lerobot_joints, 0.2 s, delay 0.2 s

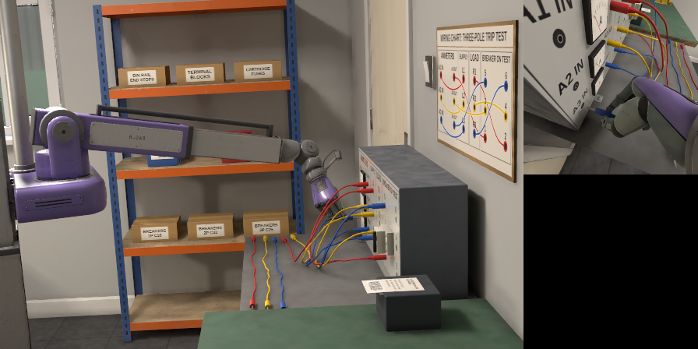R joints -3 79 263 -37 -73 135, 847 -76 865, 48 -3 -88, -36 -92 -17, 0, tips 16 36 122, 16 60 122, 7 33 73, -8 30 66, -17 31 59. Torso joints 697. Base. Camera -71 -1974 1391, 32 93 -18, 94 -34 -5
{"j1.pos": -2.9, "j2.pos": 78.9, "j3.pos": 262.8, "j4.pos": -37.4, "j5.pos": -73.1, "j6.pos": 134.9, "grip.pos": 0, "thumb_x.pos": 16.2, "thumb_y.pos": 36.2, "thumb_z.pos": 121.9, "index_x.pos": 16.1, "index_y.pos": 59.7, "index_z.pos": 121.8, "middle_x.pos": 6.5, "middle_y.pos": 32.8, "middle_z.pos": 73.0, "ring_x.pos": -7.6, "ring_y.pos": 29.6, "ring_z.pos": 65.9, "little_x.pos": -16.9, "little_y.pos": 31.0, "little_z.pos": 58.8, "t1.pos": 696.7, "forward.pos": 0.0, "left.pos": 0.0, "turn_left.pos": 0.0}

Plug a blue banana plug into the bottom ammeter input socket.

{"j1.pos": -2.4, "j2.pos": 79.2, "j3.pos": 279.0, "j4.pos": -37.0, "j5.pos": -73.9, "j6.pos": 134.5, "grip.pos": 0, "thumb_x.pos": 17.2, "thumb_y.pos": 43.6, "thumb_z.pos": 119.6, "index_x.pos": 16.7, "index_y.pos": 54.0, "index_z.pos": 120.7, "middle_x.pos": 6.6, "middle_y.pos": 32.9, "middle_z.pos": 72.7, "ring_x.pos": -7.9, "ring_y.pos": 29.8, "ring_z.pos": 64.5, "little_x.pos": -16.0, "little_y.pos": 31.2, "little_z.pos": 59.3, "t1.pos": 696.7, "forward.pos": 0.0, "left.pos": 0.0, "turn_left.pos": 0.0}
